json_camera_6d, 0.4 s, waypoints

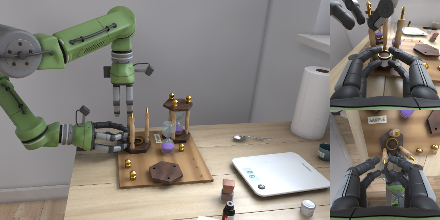R -126 -2 924, -3 91 41, 13 41 -90, 21, tips 18 -18 147, 18 18 147, -18 18 146, -18 -18 147. L -126 83 926, 94 7 32, 27 40 -88, 13, tips 18 15 146, 18 -15 146, -18 -15 147, -18 15 147. Base. Camera 506, 4 -91 -41
{"right": {"position": [-0.126, -0.002, 0.924], "rotation": [0.991, -0.022, 0.131, 0.129, 0.409, -0.903], "gripper": 0.021, "thumb": [0.018, -0.018, 0.147], "index": [0.018, 0.018, 0.147], "middle": [-0.018, 0.018, 0.146], "ring": [-0.018, -0.018, 0.147]}, "left": {"position": [-0.126, 0.083, 0.926], "rotation": [0.193, -0.915, -0.354, 0.268, 0.396, -0.878], "gripper": 0.013, "thumb": [0.018, 0.015, 0.146], "index": [0.018, -0.015, 0.146], "middle": [-0.018, -0.015, 0.147], "ring": [-0.018, 0.015, 0.147]}, "base": [0.000, 0.000, 0.000]}

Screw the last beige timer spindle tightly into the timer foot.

{"right": {"position": [-0.122, 0.003, 0.917], "rotation": [0.802, -0.216, 0.556, 0.596, 0.349, -0.723], "gripper": 0.006, "thumb": [0.018, -0.010, 0.147], "index": [0.018, 0.010, 0.147], "middle": [-0.018, 0.012, 0.146], "ring": [-0.018, -0.011, 0.147]}, "left": {"position": [-0.129, 0.090, 0.933], "rotation": [0.211, -0.914, -0.347, 0.271, 0.396, -0.877], "gripper": 0.014, "thumb": [0.018, 0.015, 0.146], "index": [0.018, -0.015, 0.147], "middle": [-0.018, -0.016, 0.148], "ring": [-0.018, 0.016, 0.147]}, "base": [0.000, 0.000, 0.000]}
